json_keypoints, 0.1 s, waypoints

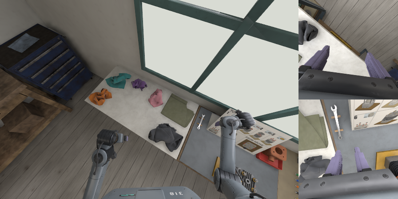R 323 -523 260, 0 0 -100, -51 -86 0, 34. L 251 201 289, 0 0 -100, 0 100 0, 94. Base. Head -2 66. Camera 219 -1 1008, 40 -1 -92, -3 -100 0
{"right": {"points": [323.0, -523.2, 379.6, 337.0, -499.9, 259.6, 309.5, -546.8, 259.6]}, "left": {"points": [251.1, 200.6, 408.6, 251.1, 257.7, 288.6, 251.1, 143.7, 288.5]}, "base": [0.0, 0.0, 0.000], "head": [-0.027, 1.156]}

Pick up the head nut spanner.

{"right": {"points": [323.9, -522.8, 379.5, 337.4, -499.6, 259.4, 310.3, -546.7, 259.6]}, "left": {"points": [250.7, 200.3, 407.8, 250.7, 257.3, 287.8, 250.7, 143.3, 287.8]}, "base": [24.4, 13.7, -0.024]}
